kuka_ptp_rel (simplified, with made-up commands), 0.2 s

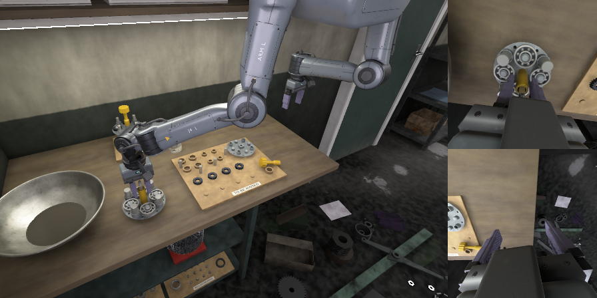R joints -19 -2 -5 108 69 -86 -65, 274 -281 1001, 0 0 -100, 0 -100 0, 94. L joints -3 3 47 71 -12 -71 -45, 273 524 892, 0 0 -100, -17 -99 0, 35. Torso joints 740. Base. Camera -345 695 1519, 60 -53 -60, -63 -77 4

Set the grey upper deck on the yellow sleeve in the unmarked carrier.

L: PTP_REL {A1 -0.45, A2 -1.00, A3 0.77, A4 3.67, A5 -0.79, A6 -2.67, A7 0.17}
